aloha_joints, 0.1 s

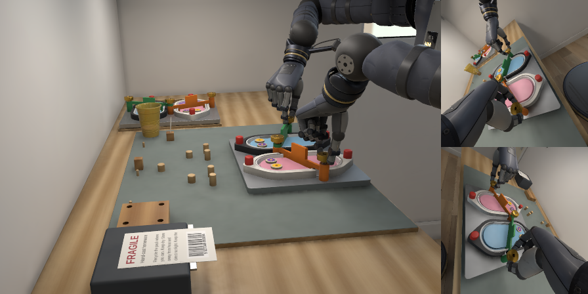R joints 86 60 -100 132 62 -49 31, 418 -127 76, 0 0 -100, 65 76 -1, 12, tips 13 28 124, 15 65 125, 6 45 62, -10 43 56, -22 41 51. L joints 53 58 -59 122 87 -65 -23, 416 145 76, 0 1 -100, -21 98 1, 12, tips 16 -29 124, 15 -66 125, 6 -45 63, -10 -43 56, -22 -42 51. Torso joints 635. Base. Camera 682 869 360, -8 -94 -33, -99 10 -3
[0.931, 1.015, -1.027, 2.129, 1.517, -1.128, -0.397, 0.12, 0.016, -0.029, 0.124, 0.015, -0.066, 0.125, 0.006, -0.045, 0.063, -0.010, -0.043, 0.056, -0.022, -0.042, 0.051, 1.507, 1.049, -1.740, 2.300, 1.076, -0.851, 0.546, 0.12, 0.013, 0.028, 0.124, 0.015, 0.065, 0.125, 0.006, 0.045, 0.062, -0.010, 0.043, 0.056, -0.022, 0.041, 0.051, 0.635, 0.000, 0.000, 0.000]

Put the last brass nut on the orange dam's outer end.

[0.974, 0.923, -1.033, 1.977, 1.735, -1.298, -0.832, 0.00, 0.016, -0.041, 0.121, 0.017, -0.055, 0.122, 0.006, -0.045, 0.063, -0.011, -0.042, 0.056, -0.022, -0.042, 0.051, 1.435, 0.986, -1.681, 2.382, 0.796, -1.121, 1.088, 0.00, 0.016, 0.040, 0.121, 0.017, 0.054, 0.122, 0.006, 0.045, 0.062, -0.010, 0.043, 0.055, -0.021, 0.041, 0.052, 0.635, 0.000, 0.000, 0.000]
